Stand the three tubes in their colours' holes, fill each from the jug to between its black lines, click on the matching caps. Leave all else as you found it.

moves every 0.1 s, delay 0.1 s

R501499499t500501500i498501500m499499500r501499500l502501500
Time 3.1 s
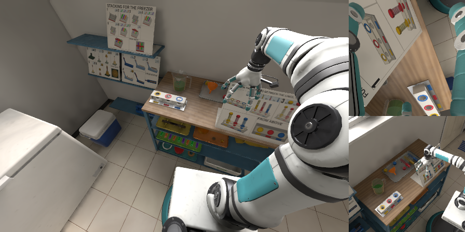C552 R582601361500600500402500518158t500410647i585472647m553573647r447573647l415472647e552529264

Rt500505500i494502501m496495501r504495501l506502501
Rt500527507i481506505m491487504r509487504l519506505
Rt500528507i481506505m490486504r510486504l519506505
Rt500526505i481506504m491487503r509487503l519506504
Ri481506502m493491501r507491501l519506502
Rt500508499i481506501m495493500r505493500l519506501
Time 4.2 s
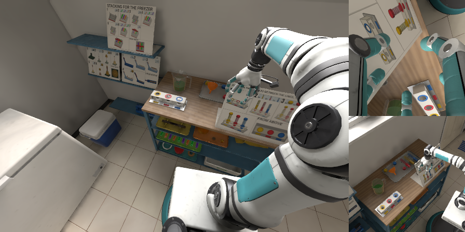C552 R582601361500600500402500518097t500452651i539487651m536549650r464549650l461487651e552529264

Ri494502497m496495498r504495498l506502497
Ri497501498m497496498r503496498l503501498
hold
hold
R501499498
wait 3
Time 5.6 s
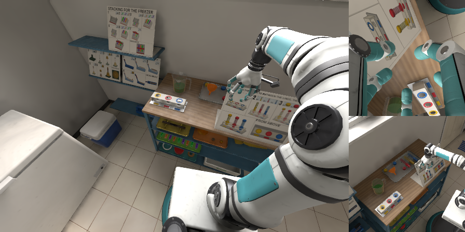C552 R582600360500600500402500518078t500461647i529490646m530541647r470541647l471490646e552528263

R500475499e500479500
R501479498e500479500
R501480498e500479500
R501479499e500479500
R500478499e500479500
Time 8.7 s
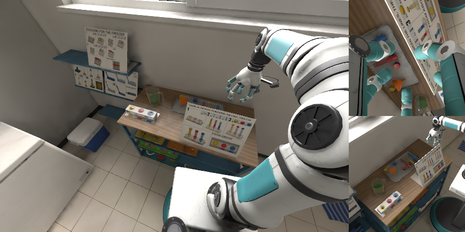C552 R582601360500600500402500518078t500461647i529490646m530541647r470541647l471490646e551529263

B506477500
B503488500
hold
hold
hold
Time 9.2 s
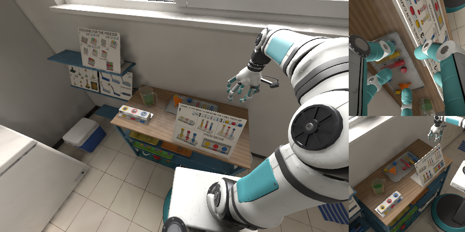C552 R582601360500600500402500518078t500461647i529490646m530541647r470541647l471490646e551529263

hold
hold
hold
hold
R500500499
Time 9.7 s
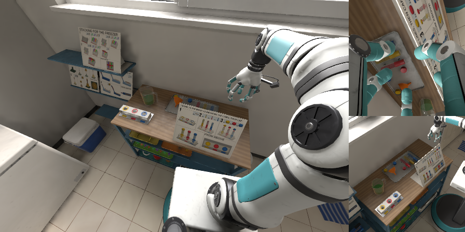C552 R582601360500600500402500518078t500461647i529490646m530541647r470541647l471490646e552529263

R500503503499498500500
R499509508499494500500
R497518517498489501500
R496526525496485501500
R495535534496481501500
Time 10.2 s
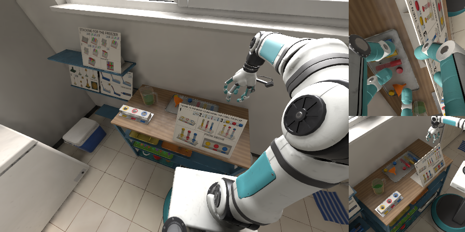C552 R581608368500600496400500503078t500461647i529490646m530541647r470541647l471490646e554531274

R493540539496477502500
R493542541497476502500
R492542541498476501500
R492542540499477501500
R492541540499477502500
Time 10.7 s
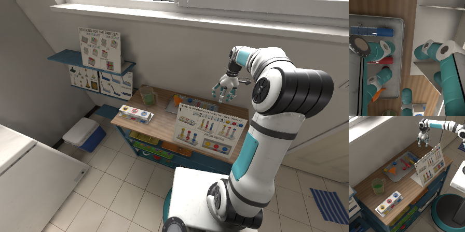C552 R577632390500599489409496460078t500461647i529490646m530541647r470541647l471490646e558544300

R493541540500477502500
R493542540502477501500
R493542540503477501500
R493541540503478501500
R493541540504478500500
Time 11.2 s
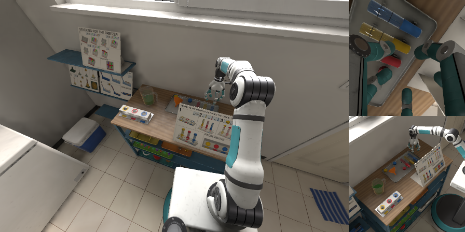C552 R573653410502599489431494428078t500461647i529490646m530541647r470541647l471490646e558560318

R493540539505478500500
R494535534505481500500
R496528527504485500500
R498517518504490500500
R499509510503494500500
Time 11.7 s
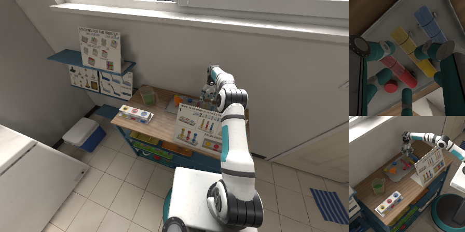C552 R570672429505600496460498408078t500461647i529490646m530541647r470541647l471490646e557584332

hold
R501500500
hold
hold
R502504498
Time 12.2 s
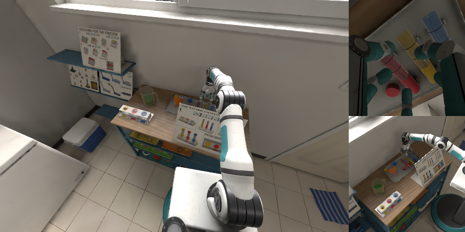C552 R570674431505600498463500407078t500461647i529490646m530541647r470541647l471490646e557587333

R503511498
R504521498500501500500
R505528498
R505532497
R504531498501501500500
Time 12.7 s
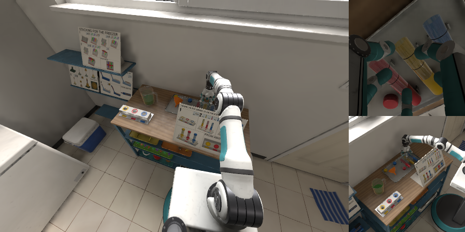C552 R572687431505600498462500407078t500461647i529490646m530541647r470541647l471490646e558593335

R502525498
R502517498
R501510498
R501504499
R500501499
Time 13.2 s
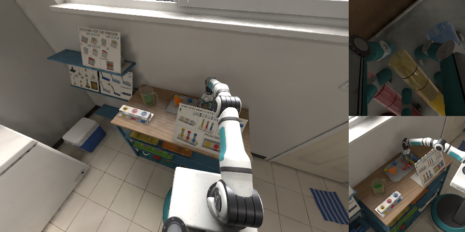C552 R572696430505600498462500408078t500461647i529490646m530541647r470541647l471490646e558597336

hold
R501499498
hold
Ri492503501m494492500r506492500l508503501
Rm495494503r505494503
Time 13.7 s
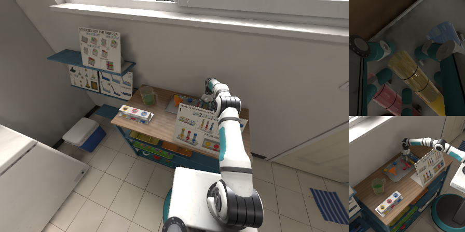C552 R572696430505600498462500408077t500461647i528491647m529540647r471540647l472491647e558597336

Ri488504497m495494503r505494503l512504497
Ri485505494m493491500r507491500l515505494
Ri484505492m492488498r508488498l516505492
Ri483504491m491487497r509487497l517504491
Rm492488497r508488497
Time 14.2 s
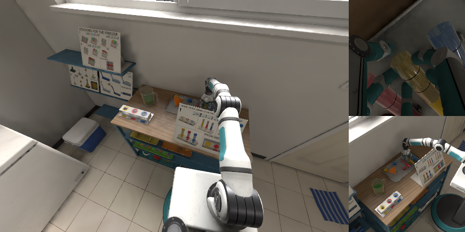C552 R572696430505600498462500408059t500461647i521495646m522529648r478529648l479495646e558597336

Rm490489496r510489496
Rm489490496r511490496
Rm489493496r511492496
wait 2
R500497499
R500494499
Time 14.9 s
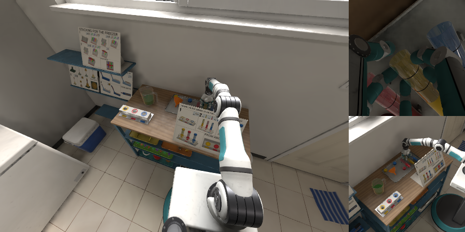C552 R572696430505600498462500408052t500461647i521493646m521524648r479524648l480493646e558597336

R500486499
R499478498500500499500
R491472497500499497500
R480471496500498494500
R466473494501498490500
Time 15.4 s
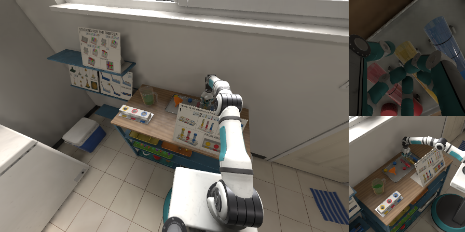C552 R570688430507600498462501407039t500461647i507497639m512519645r488518645l493497639e556591335

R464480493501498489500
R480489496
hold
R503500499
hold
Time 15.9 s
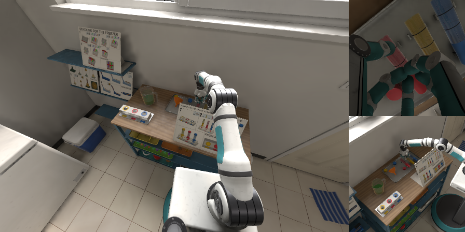C552 R559679429520598500465507406037t500461647i507498639m511518644r490517644l493498639e548584333

hold
Ri494502499m504501503r496502503l506502499
Ri513496506m509508502r492508502l487496506
Ri513496505l487496505
Ri511496504m506508500r494508500l489496504
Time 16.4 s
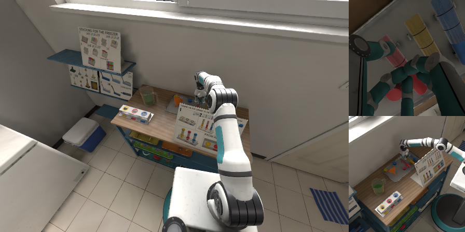C552 R559679429519598499465506406042t500461647i507498641m514520646r486519646l493498640e548584333

Ri512496503m507510501r493509501l488496503
Ri512496503m507510501r493510501l488496503
Rm508510501r492510501
Rm508510500r492510500
Rr494509500
